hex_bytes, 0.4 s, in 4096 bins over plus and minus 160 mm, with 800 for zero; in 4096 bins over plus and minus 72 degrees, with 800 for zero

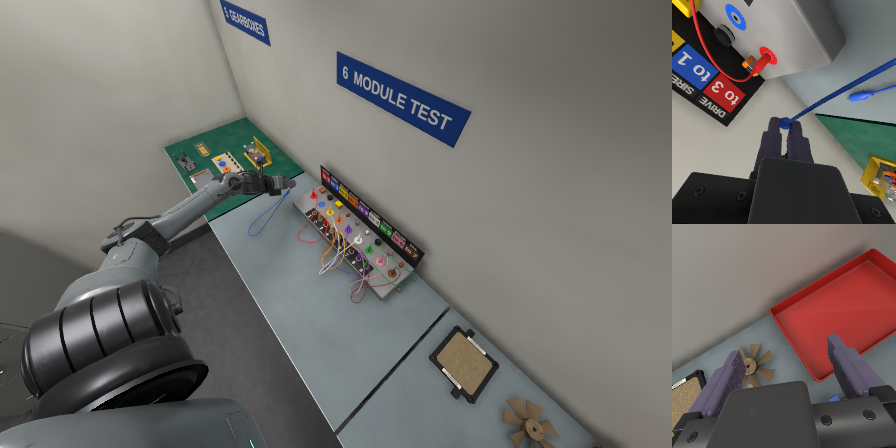R 501 579 -218, 71 67 20, 27 0 -96, 94. L -191 675 686, 51 60 62, -85 44 28, 11. Base. Head 50 55. Camera 802, 0 82 58, 100 0 0

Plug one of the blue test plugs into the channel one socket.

8008008008008008000008CD68372579F8C344FFFF800800800800800
